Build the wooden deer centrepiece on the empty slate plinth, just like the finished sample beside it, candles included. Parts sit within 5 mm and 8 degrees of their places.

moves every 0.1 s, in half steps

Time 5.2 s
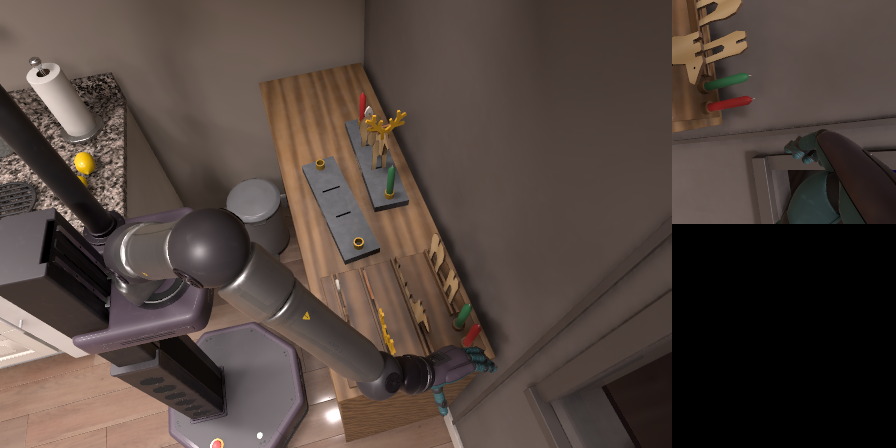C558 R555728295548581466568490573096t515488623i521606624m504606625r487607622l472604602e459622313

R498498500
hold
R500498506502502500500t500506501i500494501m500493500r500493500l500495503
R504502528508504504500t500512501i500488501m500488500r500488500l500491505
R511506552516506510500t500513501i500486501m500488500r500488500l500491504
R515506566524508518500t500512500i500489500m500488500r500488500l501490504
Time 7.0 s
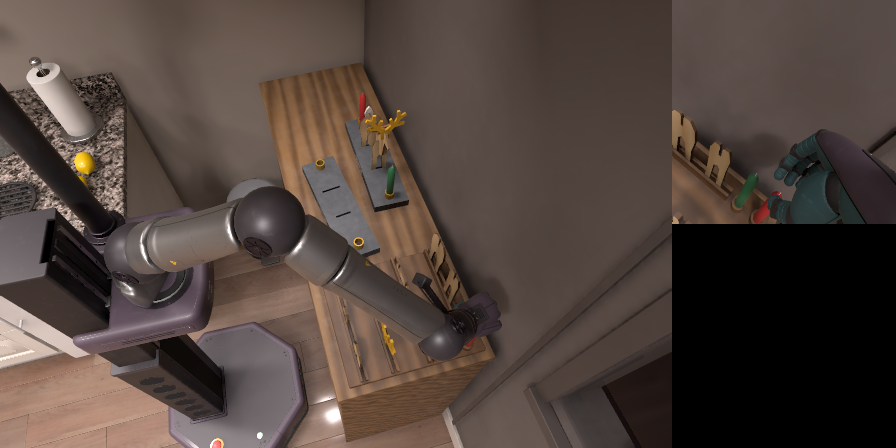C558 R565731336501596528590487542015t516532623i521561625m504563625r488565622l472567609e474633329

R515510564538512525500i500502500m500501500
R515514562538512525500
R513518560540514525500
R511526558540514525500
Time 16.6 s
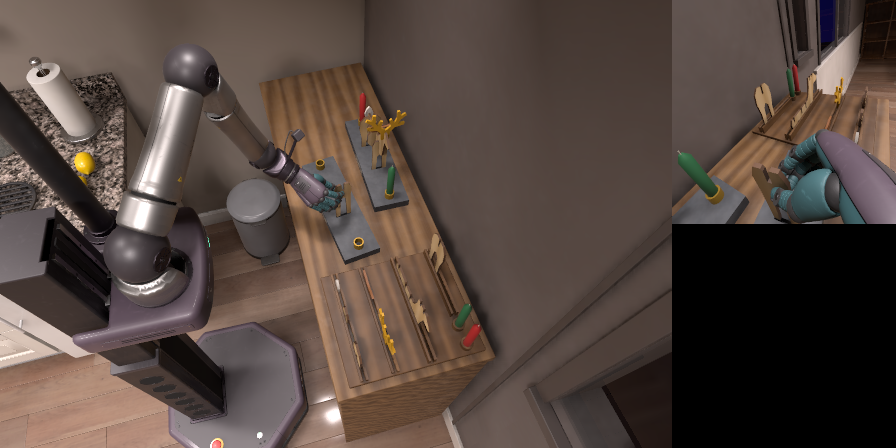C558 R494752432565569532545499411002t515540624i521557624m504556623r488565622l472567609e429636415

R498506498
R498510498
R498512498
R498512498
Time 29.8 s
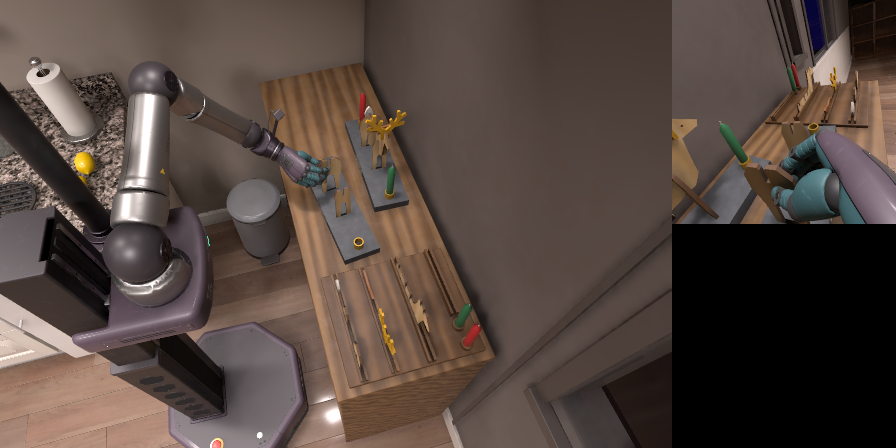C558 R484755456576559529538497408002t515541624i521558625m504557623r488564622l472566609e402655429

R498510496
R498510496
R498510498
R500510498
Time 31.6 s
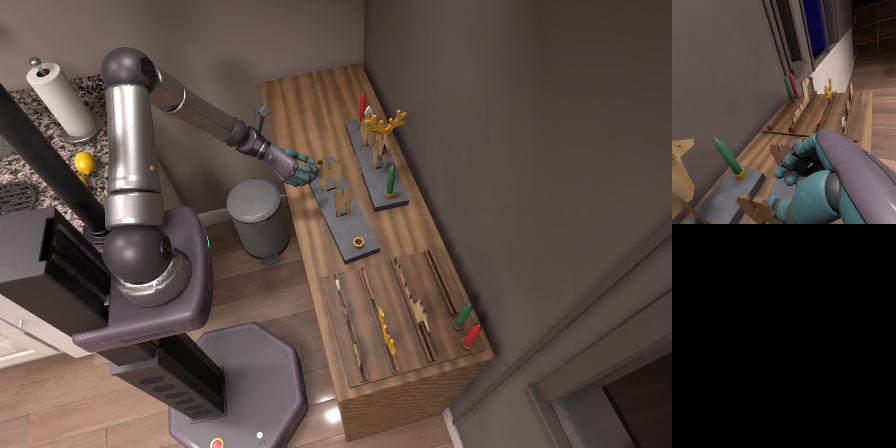C558 R478743448574559532541497409019t515530624i521564625m503564625r488565622l472567609e396643423

R564466401500470500500e478462476
R580476391498462502500e470488489
R582484391498460502500e450528507
R568490403496466502500e448552519
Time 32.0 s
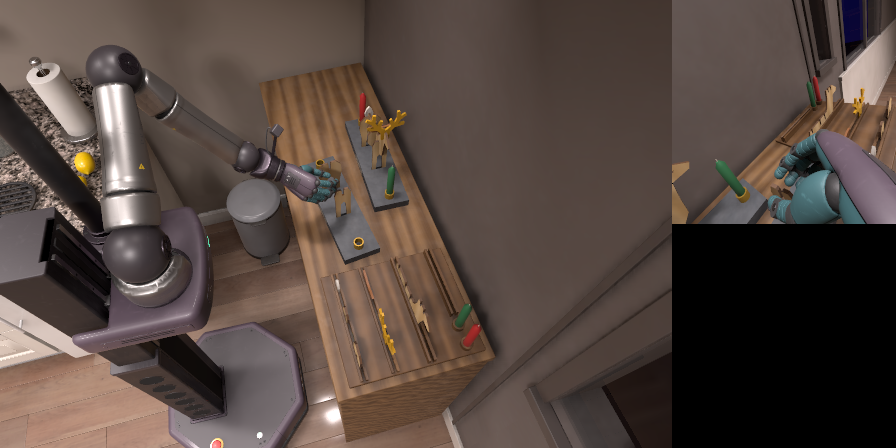C558 R489739433567559546558497419018t515530624i521563625m504563625r488565622l472567609e390639421

R555494417496474502500e488540518
R545494429496480502500e552500507
R547496433498480502500e610464494
R555498427498474502500
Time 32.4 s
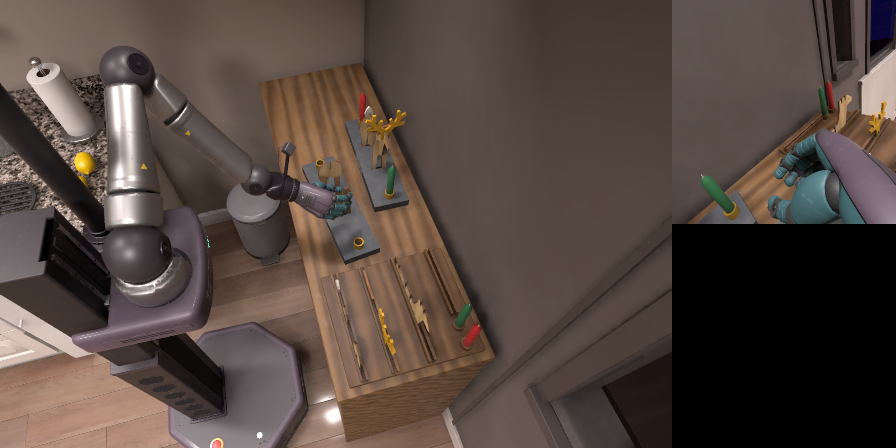C558 R499738419558561554571496429018t515530624i521563625m504563625r488565622l472567609e396641423

R563498419500468502500
R568498409500462504500
R574498399500458504500e691486441
R576500391500456504500e687502429
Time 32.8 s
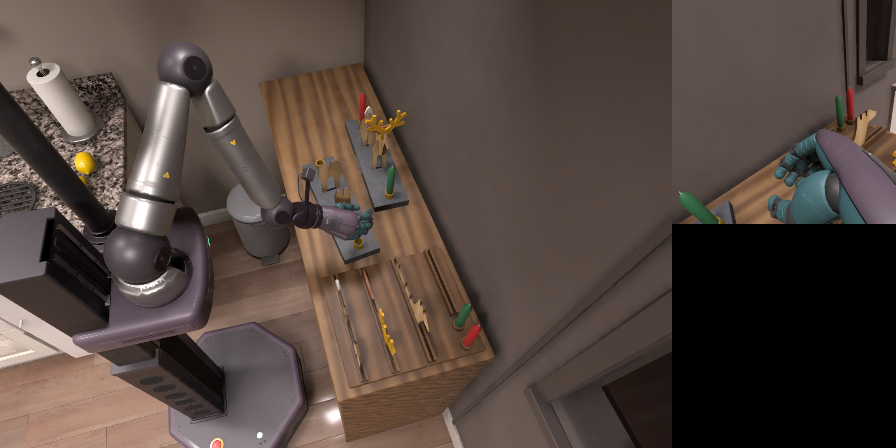C558 R512738404544562565584496446018t515530624i521563625m504563625r488565622l472567609e427635416

R576502385498454504500e675518419
R574502381498454502500e662528411
R574500379498454502500e648538403
R574502377498456502500e634546400
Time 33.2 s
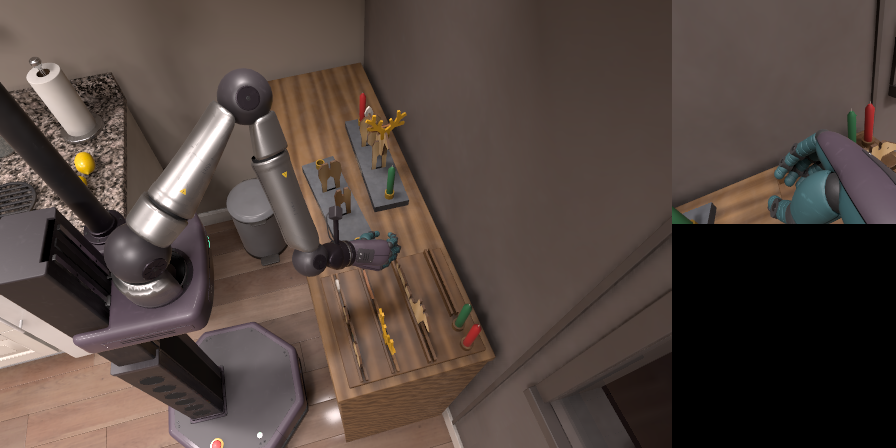C558 R525738384525563574595497470018t515530624i521563625m504563625r488565622l472567609e456639401

R572504377498456502500e620554398
R570506375496456502500e608562394
R566506375496456502500e596568388
R564508373498456502500e586572382
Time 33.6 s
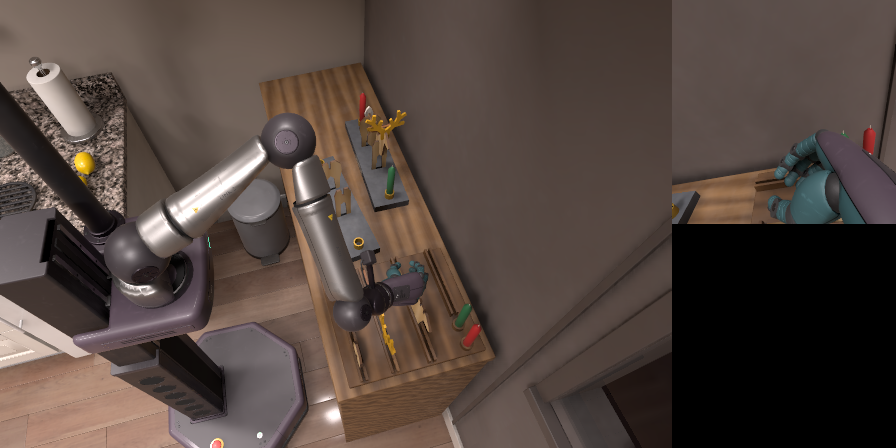C558 R536740363504564576600498496018t515530624i521563625m504563625r488565622l472567609e475649383

R562510373498456504500e576578377
R556516375498460502500
R552524377498464502500
R540534401498472500500
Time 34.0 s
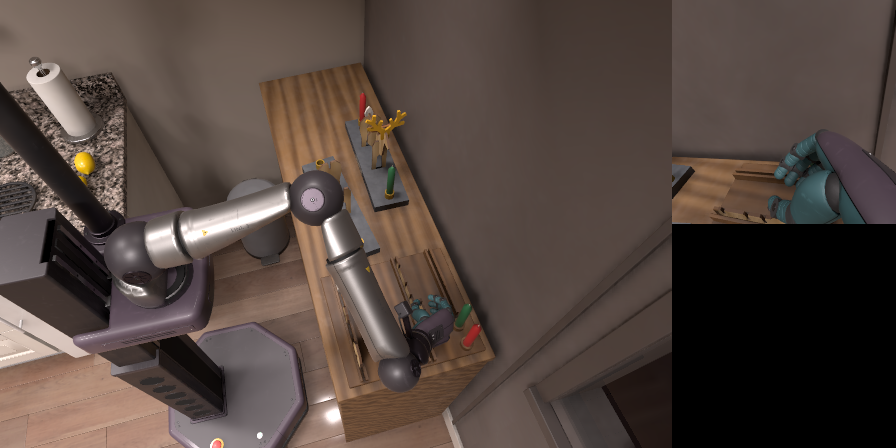C558 R546743342485565574598500520018t515530624i521563625m504563625r488565622l472567609e487663361

R525540436
R511534472500492500500
R502520492
hold
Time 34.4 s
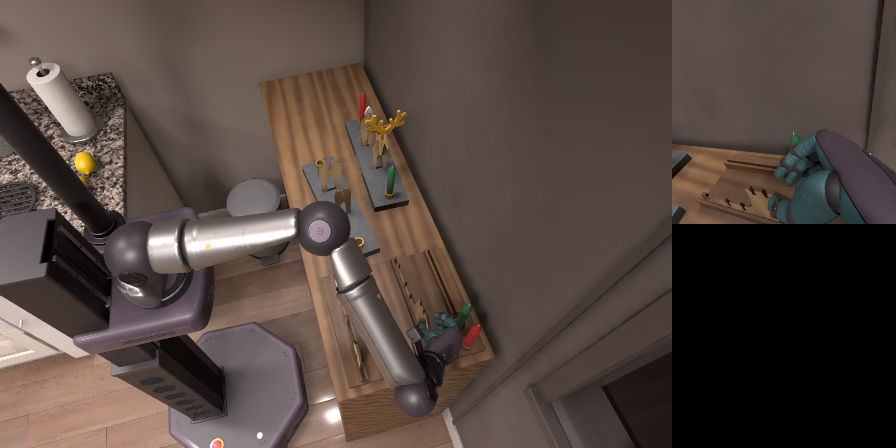C558 R548748336480565573597501526018t515530624i521563625m504563625r488565622l472567609e490671350

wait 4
R498498502
R498500502
hold
R498500502
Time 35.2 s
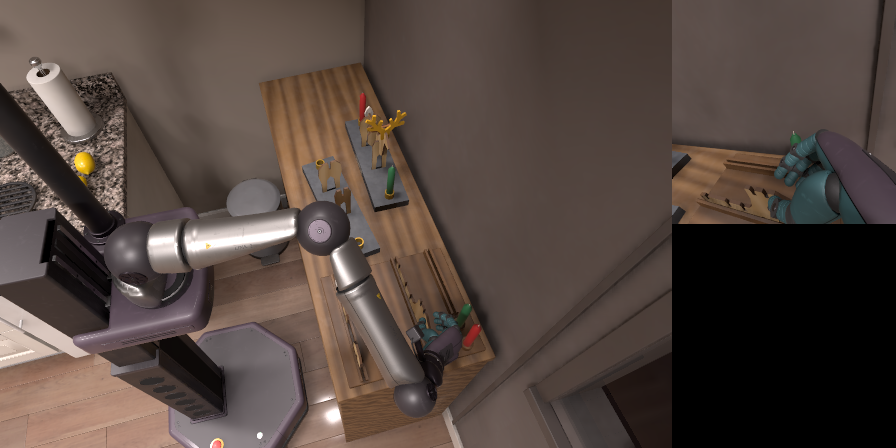C558 R548749336480565573597500525018t515530624i521563625m504563625r488565622l472567609e490671351

hold
hold
hold
R494516512500500498500
R490536526
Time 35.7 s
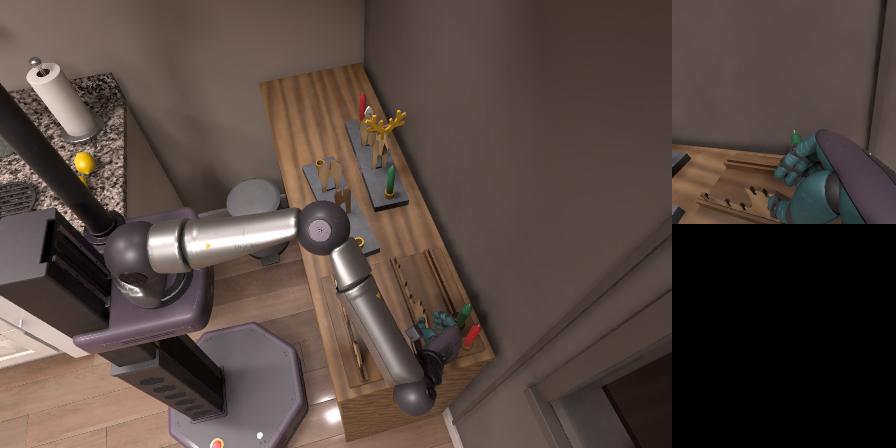C558 R548750338481565573597500525018t515530624i521563625m504563625r488565622l472567609e490671351

R489552538
R487558542e500534526
R487556540
R487552538
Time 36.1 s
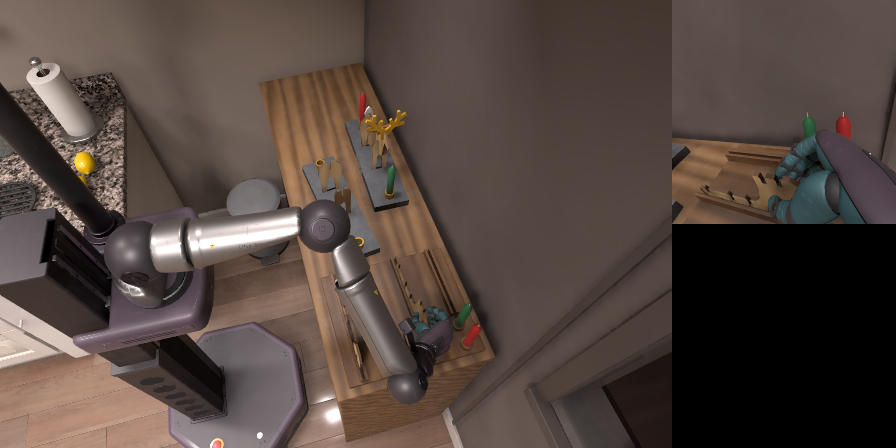C558 R546759344481565573597500526018t515530624i521563625m504563625r488565622l472567609e490676355

R489542530
R490532524
R494518514
hold
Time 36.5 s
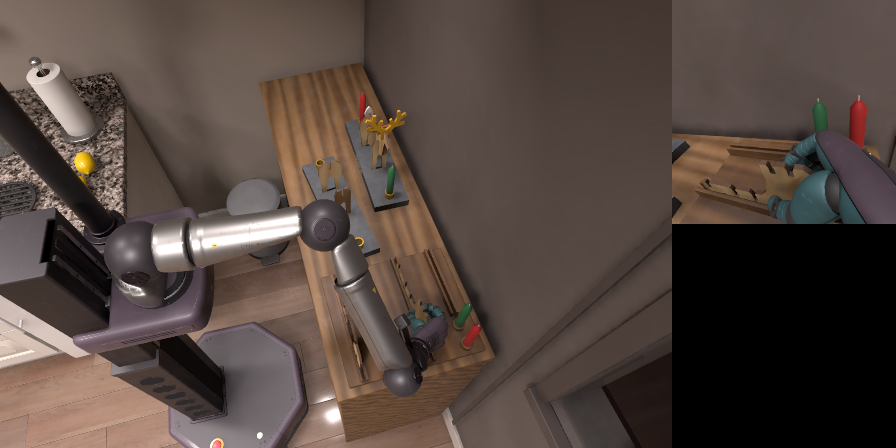C558 R545765349481565573597500525018t515530624i521563625m504563625r488565622l472567609e490679357

R498502502
hold
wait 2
Rt502514498i500491498m501491496
Rt503517496i500491497
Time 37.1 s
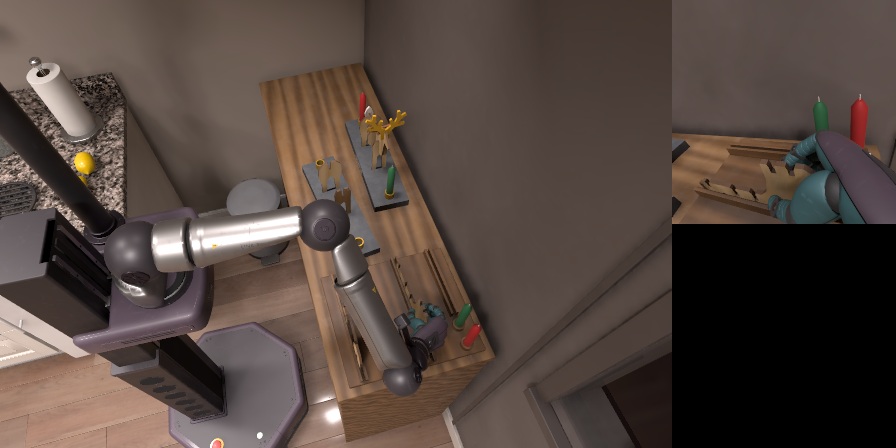C558 R545766349481565573597500525013t515533624i521561625m504561625r488565622l472567609e490679357

Rt503517496i500491497m501491496
Rt503518493i500491496m500491495
Rt503520491
hold
hold
hold
Ri499491496
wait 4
R498498498
hold
hold
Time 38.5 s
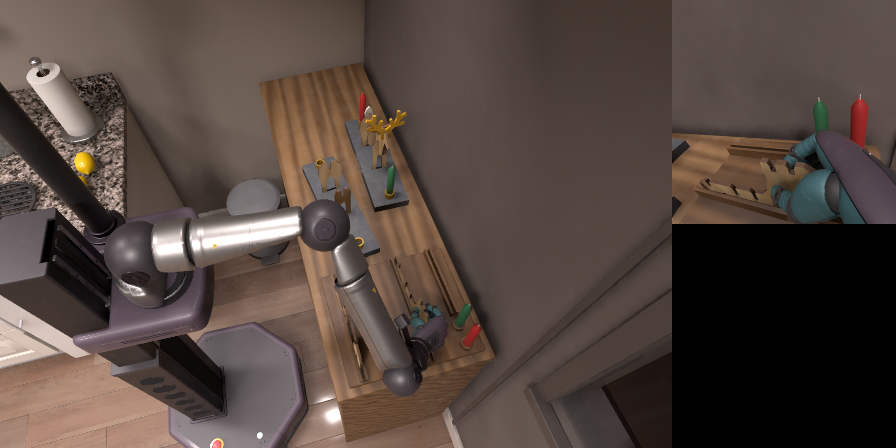C558 R545766349481565573597500526001t517541623i522557623m504557622r488565622l472567609e490679357

R498474498
R498452498
R498432498
R496426502
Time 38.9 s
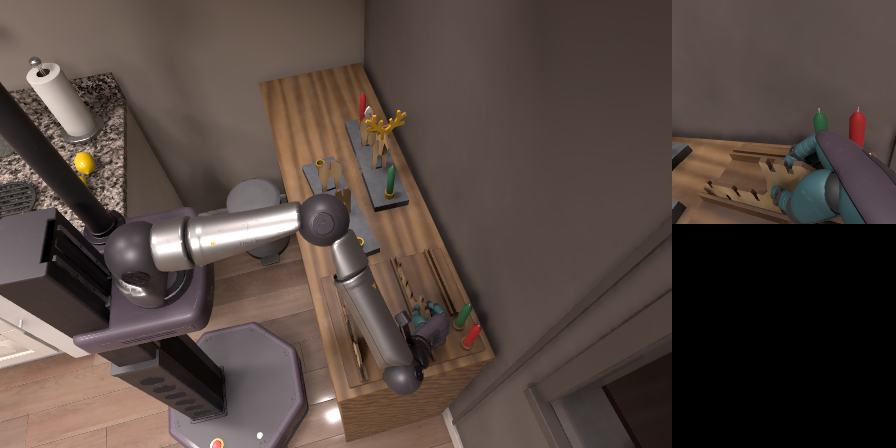C558 R545760348481565573597499525001t517541623i522557623m504557622r488565622l472567609e489675358

R490416514e489444530
R483410528e481436546
R467412555502496500500
R453418579504494500500
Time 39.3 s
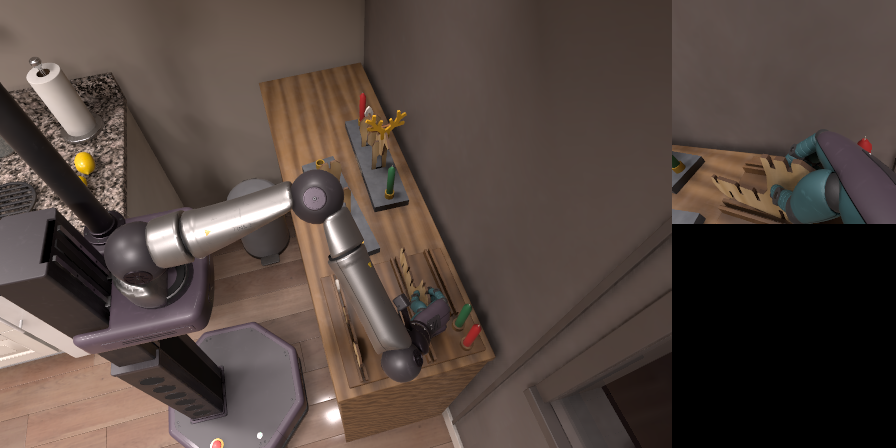C558 R543747351481565573597500525000t518542623i522558623m504555621r488565622l472567609e486664365

R442428597504492500500
R438436603504492498500e449432581
R436444607504492498500e443438581
R436448609504492500500e437440577
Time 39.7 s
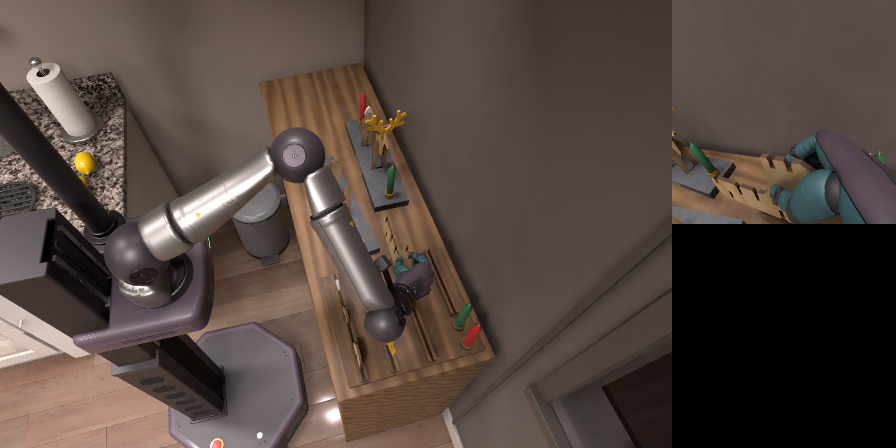C558 R532734370478564574595498530000t518542623i522558623m504555621r488565622l472567609e478651379

R436452609504492500500e433440571
R434454609504492500500e429442565
R434458609504494500500e425444559
R432460611504494500500e419446555
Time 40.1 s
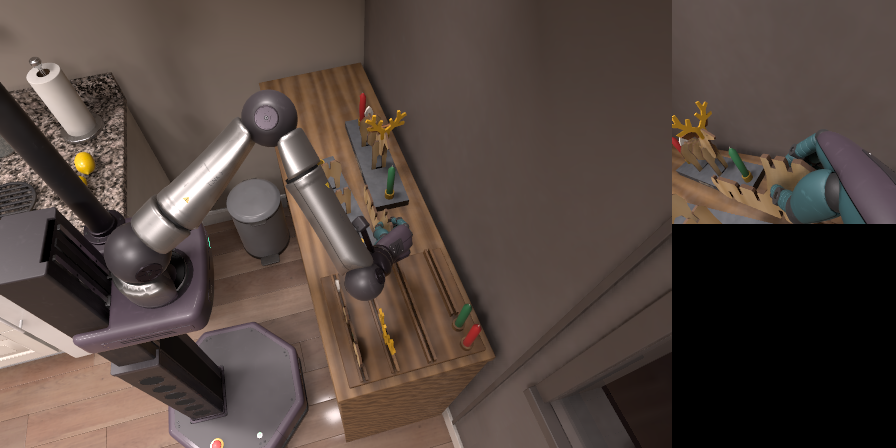C558 R521726389476563574594497533000t518542623i522558623m504555621r488565622l472567609e465641391

R432462611506492498500e417450551
R432466611506492498500e415452546
R432470613504492498500e415456542
R432476613504492500500e417462537
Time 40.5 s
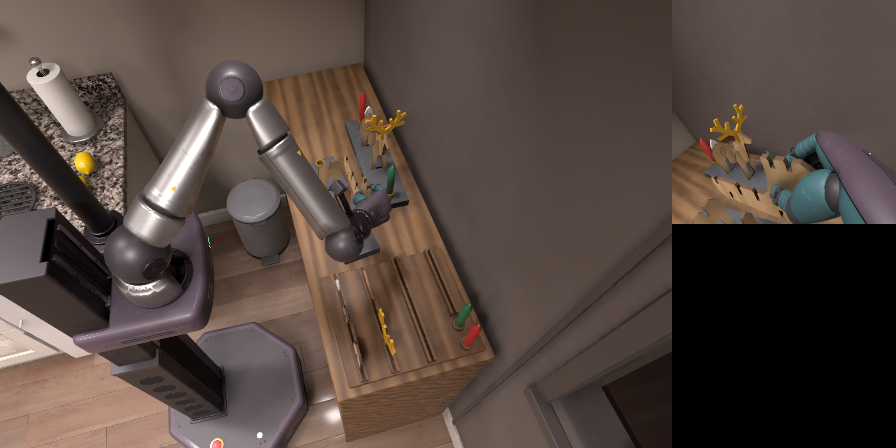C558 R511720407474561575593495537000t518542623i522558623m504555621r488565622l472567609e451632400

R434492609504494500500e425474535
R442512597504494500500e445492531
R459532567e473514528
R477546536
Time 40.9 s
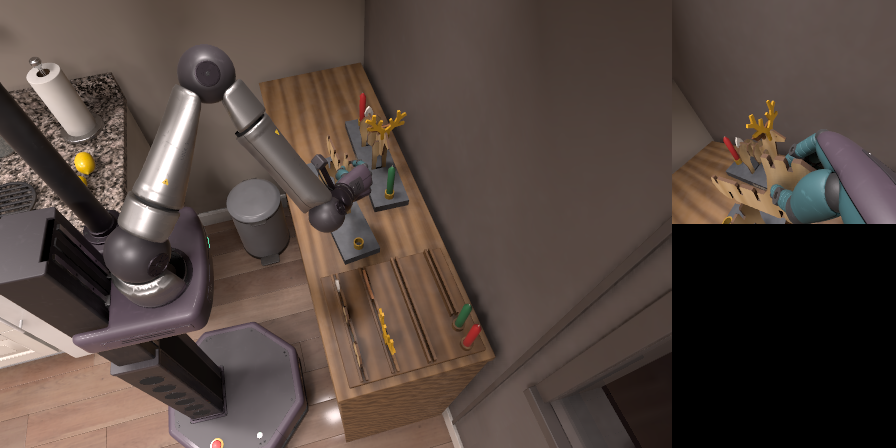C558 R500720426471560575591494540000t518542623i522558623m504555621r488565622l472567609e440630405

R490538512
hold
hold
hold
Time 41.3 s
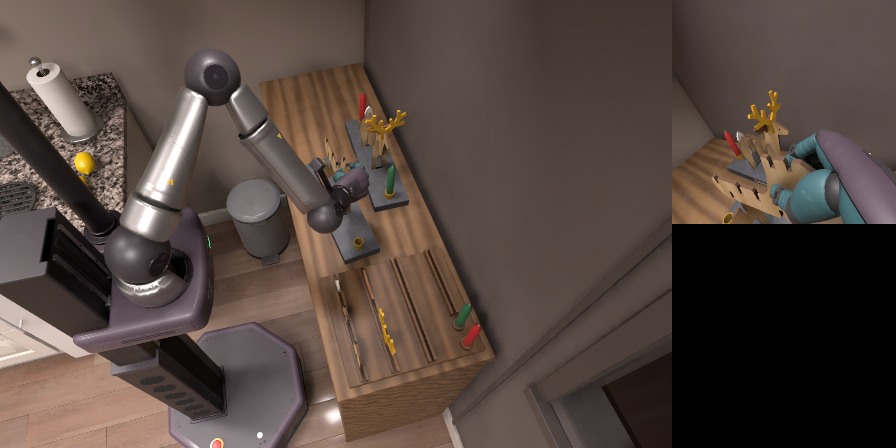C558 R499726429470559575591494541000t518542623i522558623m504555621r488565622l472567609e441633407

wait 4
R498498496
hold
hold
R498500496500500498500
R498502496502498496500
R498504496502496494500
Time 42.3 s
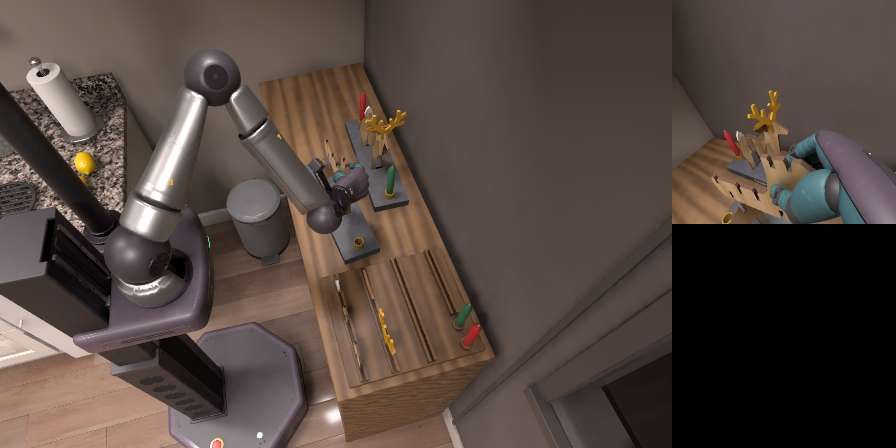C558 R499726429471560575591494541000t518542623i522558623m504555621r488565622l472567609e442633407

R500504496502494492500
R500506496502492492500
R498506496502492492500
R498506498502494494500
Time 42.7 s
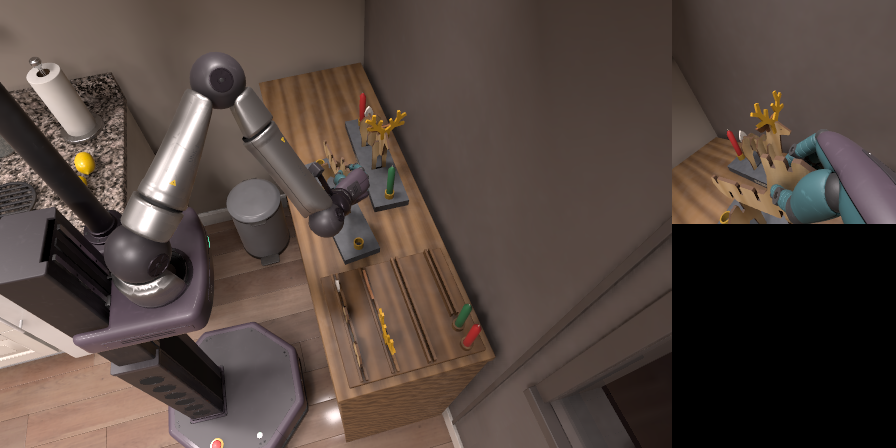C558 R499727428470560574589489544000t518542623i522558623m504555621r488565622l472567609e444636408

R498508498
R498510498
R498510496
R498510496
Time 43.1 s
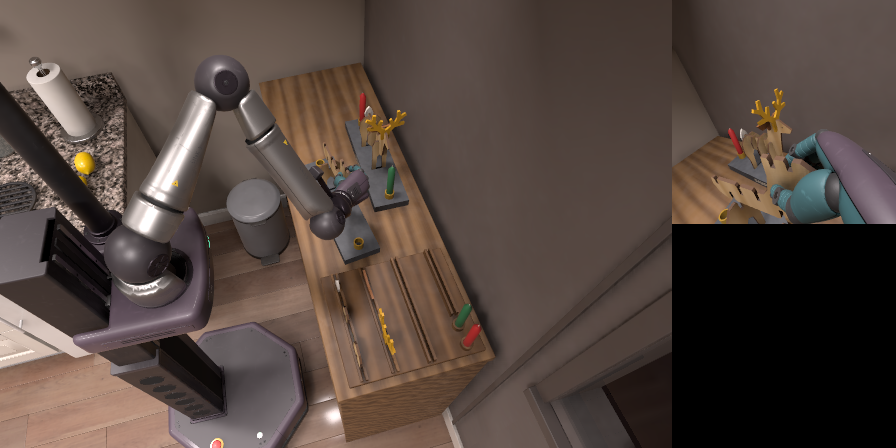C558 R499729428470560574588488546000t518542623i522558623m504555621r488565622l472567609e445637408

R498510498
R498512498
R498512498
R498512496
